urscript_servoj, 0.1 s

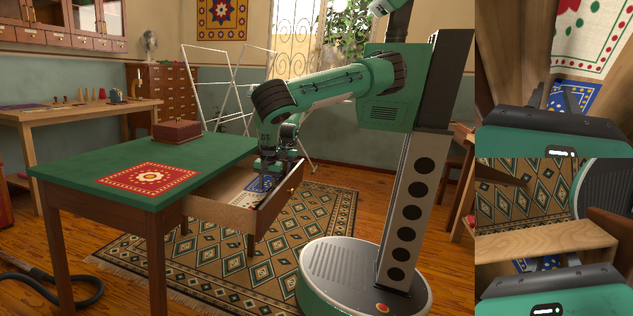R joints 67 22 -108 105 -119 65 1, 419 -10 678, 1 11 -99, -100 -1 -1, 40. L joints 73 49 -116 114 -116 54 -16, 422 210 681, 0 -13 -99, 100 1 0, 40. Torso joints 596. Base. Camera 91 1273 1148, 39 -87 -29, -91 -42 4
servoj([1.1745, 0.3868, -1.8847, 1.8376, -2.0719, 1.1369, 0.0120]) # right
rq_move(163) # right
servoj([1.2791, 0.8603, -2.0217, 1.9926, -2.0222, 0.9408, -0.2832]) # left
rq_move(163) # left
set_torso([0.596])
set_base([0.000, 0.000, 0.0000])

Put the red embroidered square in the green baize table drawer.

servoj([1.1804, 0.3896, -1.8810, 1.8470, -2.0672, 1.1433, 0.0145]) # right
servoj([1.2852, 0.8645, -2.0186, 2.0020, -2.0184, 0.9484, -0.2822]) # left
set_base([0.000, 0.000, -0.0003])
